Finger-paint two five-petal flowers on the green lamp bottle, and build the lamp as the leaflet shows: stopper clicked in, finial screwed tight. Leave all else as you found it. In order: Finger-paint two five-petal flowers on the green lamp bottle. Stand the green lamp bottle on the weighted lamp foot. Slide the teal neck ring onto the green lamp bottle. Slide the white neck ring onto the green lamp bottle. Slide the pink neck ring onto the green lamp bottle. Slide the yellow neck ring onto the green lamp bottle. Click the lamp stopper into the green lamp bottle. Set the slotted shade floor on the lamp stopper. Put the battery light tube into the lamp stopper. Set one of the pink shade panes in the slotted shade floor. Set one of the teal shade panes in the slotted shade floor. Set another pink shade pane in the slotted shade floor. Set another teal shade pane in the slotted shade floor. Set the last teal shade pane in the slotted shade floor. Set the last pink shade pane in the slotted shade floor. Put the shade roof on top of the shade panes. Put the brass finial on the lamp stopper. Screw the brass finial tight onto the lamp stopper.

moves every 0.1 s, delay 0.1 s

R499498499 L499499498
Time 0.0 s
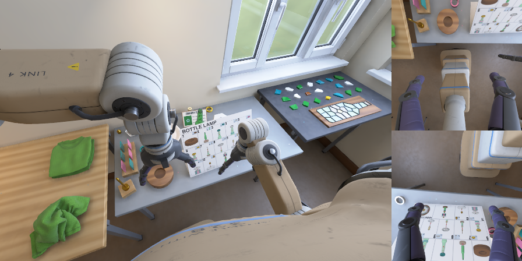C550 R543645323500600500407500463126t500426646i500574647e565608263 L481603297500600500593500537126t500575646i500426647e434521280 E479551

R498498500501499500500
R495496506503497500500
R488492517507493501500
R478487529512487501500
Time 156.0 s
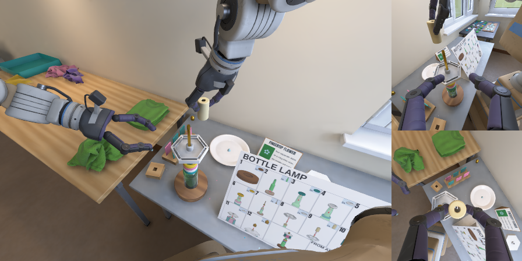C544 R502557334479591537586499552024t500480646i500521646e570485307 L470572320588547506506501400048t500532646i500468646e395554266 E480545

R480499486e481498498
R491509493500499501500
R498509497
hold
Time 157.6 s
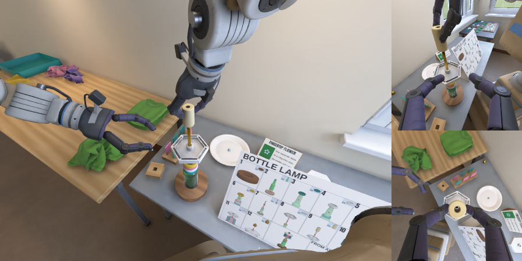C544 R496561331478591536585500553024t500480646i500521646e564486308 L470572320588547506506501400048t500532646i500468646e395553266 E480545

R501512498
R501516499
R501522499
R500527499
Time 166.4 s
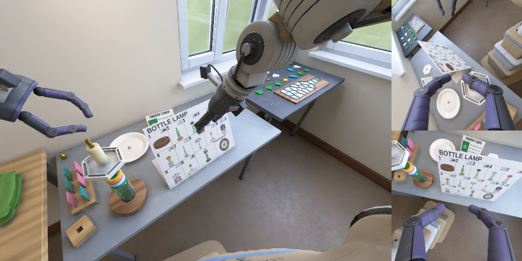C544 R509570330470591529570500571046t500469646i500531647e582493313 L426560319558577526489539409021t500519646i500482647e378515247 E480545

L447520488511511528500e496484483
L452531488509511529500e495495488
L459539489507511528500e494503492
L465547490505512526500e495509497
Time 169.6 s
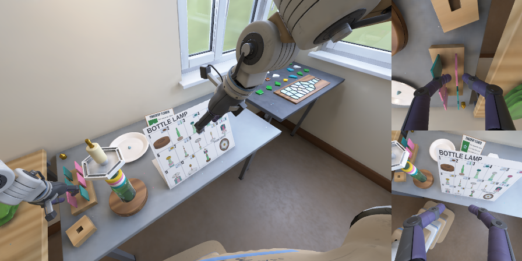C544 R509569330470591529570500571046t500469646i500531647e583493313 L380645308481595526420500441021t500519646i500482647e377543251 E480545

hold
Lt500496500i500505500
hold
Lt500496500i500505500
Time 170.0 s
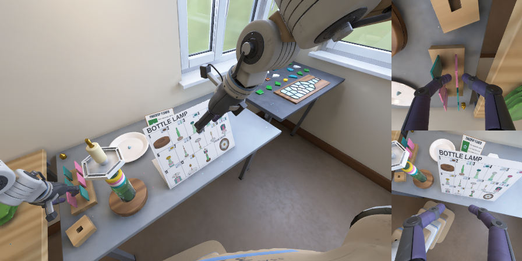C544 R509569330470591529570500571046t500469646i500531647e583493313 L380646308481595526420500441017t500517646i500484647e377544251 E480545

Lt500496500i500505500
Lt500496500i500505500
Lt500496500i500505500
Lt500496500i500505500
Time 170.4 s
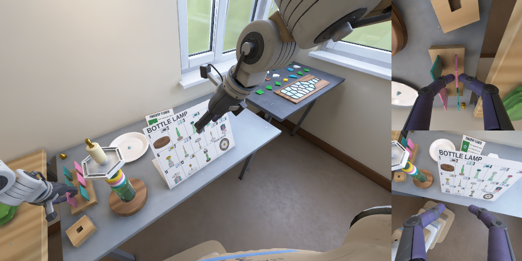C544 R509569330470591529570500571046t500469646i500531647e583493313 L380646308481595526420500441006t500512646i500489647e377544251 E480545

Lt500496500i500505500
Lt500498500i500502500
Lt500497498i500506497
Lt500493496i500512493
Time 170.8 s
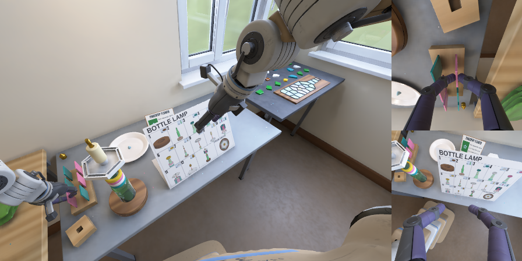C544 R509569330470591529570500571046t500469646i500531647e583493313 L380645308481595526420500441001t500510646i500492647e377543251 E480545

Lt500490495i500516491
hold
L500496499i500514493
L500487499
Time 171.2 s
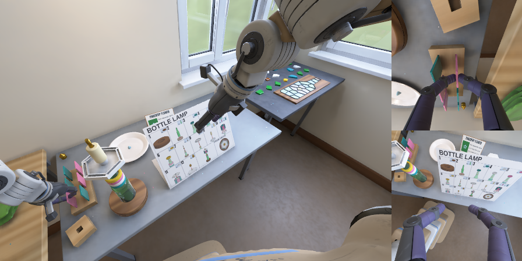C544 R509569330470591529570500571046t500469646i500531647e583493313 L380645308481595526420500441000t500509645i500493646e377543251 E480545

L502475499
L506466499
L510459499
L517451499501501500500e501470500
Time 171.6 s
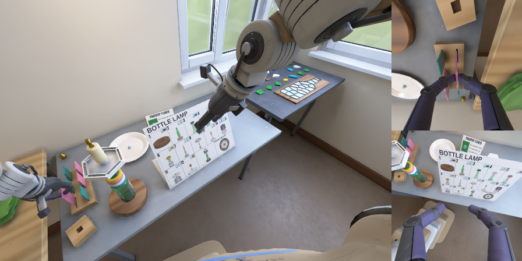C544 R509569330470591529570500571046t500469646i500531647e583493313 L381635308481594527420500441000t500509645i500493646e376538249 E480545

L522443499502501501500e503466500
L525439499501501501500e506466501
L526439499500501500500e509466502
L529439499500502499500e514461503
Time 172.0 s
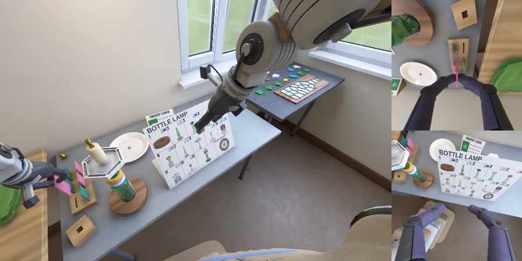C544 R509569330470591529570500571046t500469646i500531647e582493313 L391608309481593530418502442000t500509645i500493646e377521248 E480545

L531439500e520454503
L532441499499501499500e527450502
L534442499498501499500e531449499
L536445500498501499500e533456499
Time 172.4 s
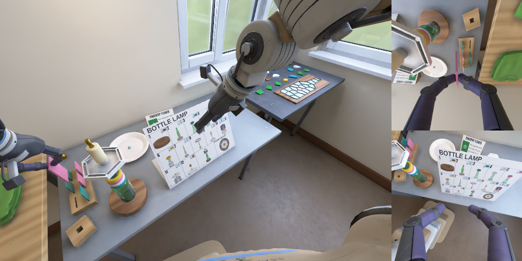C544 R509569330470591529570500571046t500469646i500531647e582493313 L405582309482594530417503444000t500509645i500493646e387500247 E480545

L536451501498501499500e535461498
L534471501e530475503
L528495501499500499500e520492510
L518510501
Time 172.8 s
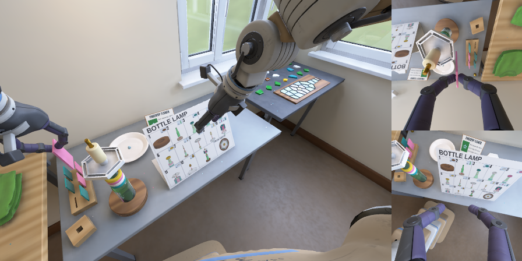C544 R509569330470591529570500571046t500469646i500531647e582493313 L417570310483594529417502445000t500509645i500493646e396489247 E480545

L508515500
L502510499
L500503498
hold
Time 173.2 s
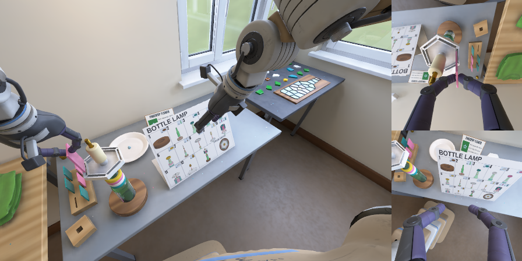C544 R509569330470591529570500571046t500469646i500531647e582493313 L421575310484594529417503445000t500509645i500493646e399491251 E480545

hold
hold
hold
hold
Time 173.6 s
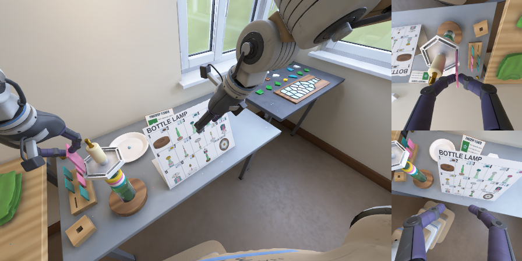C544 R509569330470591529570500571046t500469646i500531647e582493313 L421575310484594529417503445000t500509645i500493646e399491251 E480545

L499499498
hold
hold
hold
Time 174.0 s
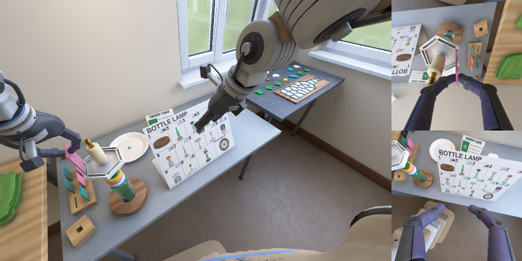C544 R509569330470591529570500571046t500469646i500531647e582493313 L420575310484594529417503445000t500509645i500493646e399491251 E480545

L503501497503500503500
L505503495506500507500
L504504496
L502505497
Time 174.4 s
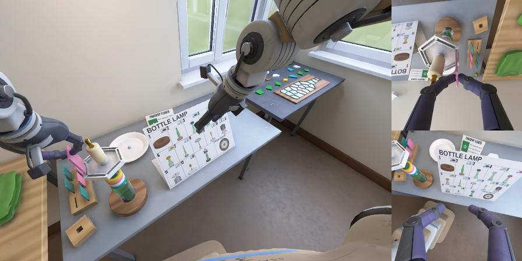C544 R509569330470591529570500571046t500469646i500531647e582493313 L421576309478592534417500445000t500509645i500493646e401491252 E480545

L500504498
L500501498
L501499497
L501499497
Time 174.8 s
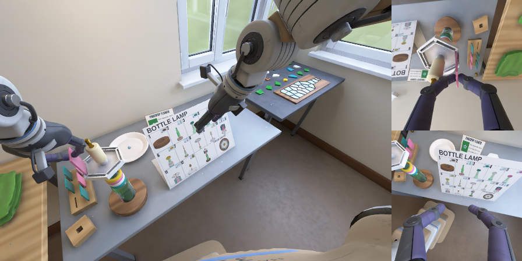C544 R509569330470591529570500571046t500469646i500531647e582493313 L422578309478592533417500445000t500509645i500493646e401491253 E480545

L500500500498500499500
L498501502495500497500
L497502503495500496500
L498503502496500497500t500490495i500513494
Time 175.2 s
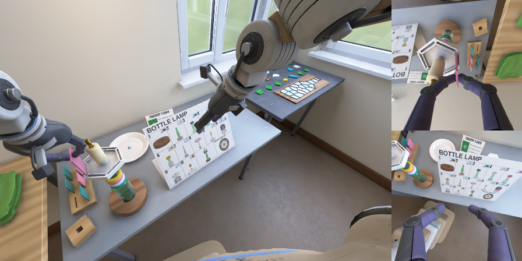C544 R509569330470591529570500571046t500469646i500531647e582493313 L421579309481594529417500445000t500509645i500493646e400493253 E480545

L499502500
hold
hold
hold
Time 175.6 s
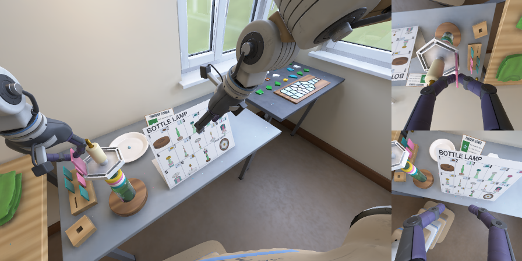C544 R509569330470591529570500571046t500469646i500531647e582493313 L421580310482595527417500445000t500508645i500493646e400493254 E480545

Lt500493497i500510496
Lt500497499i500504499
Lt500501500i500499500
Lt500503500i500497500
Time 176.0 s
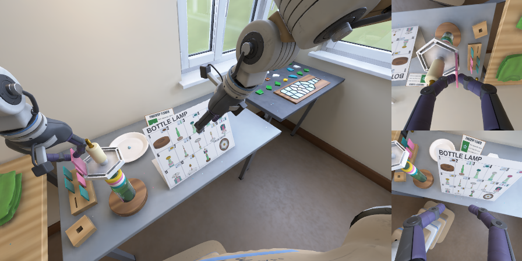C544 R509569330470591529570500571046t500469646i500531647e582493313 L421580310482595527417500445000t500509645i500492647e400493254 E480545

Lt500504500i500496500
hold
Li500496500
Lt500501500
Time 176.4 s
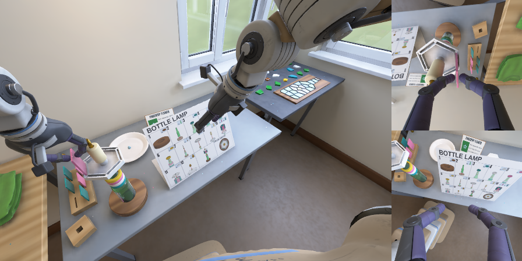C544 R509569330470591529570500571046t500469646i500531647e582493313 L421580310482595527417500445008t500513645i500489646e400493254 E480545

hold
Li500498500
Li500498500
Li500498500
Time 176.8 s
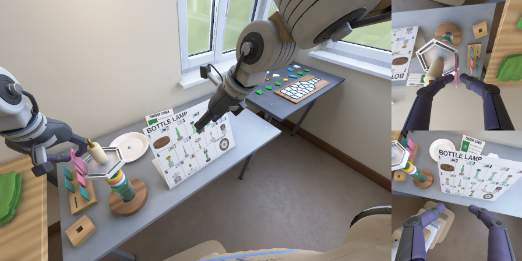C544 R509569330470591529570500571046t500469646i500531647e582493313 L421580310482595527417500445010t500514645i500487646e400493254 E480545

hold
L500497499
L500488499
L498479498t500504500i500496500
